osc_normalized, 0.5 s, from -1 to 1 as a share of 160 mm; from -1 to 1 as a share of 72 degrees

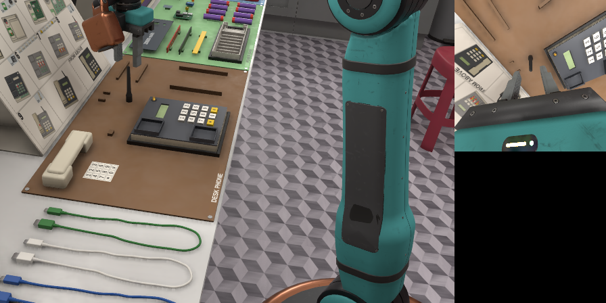R 708 -153 110, -1 0 -100, -100 0 1, 40. Camera 49 745 635, 33 -75 -57, -89 -45 8

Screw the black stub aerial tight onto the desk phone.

[-0.001, 0.008, -0.188, 0.000, 0.000, 0.000, 0.27]
